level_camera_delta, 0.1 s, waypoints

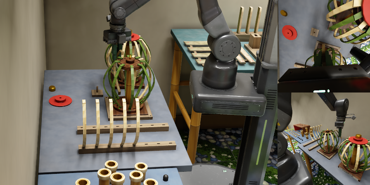R -52 783 1815, 0 100 -1, 85 1 52, 10. Base. Camera 1742, 3 46 89, 100 -5 0

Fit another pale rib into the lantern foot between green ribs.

R504500496499500500490 B500500500
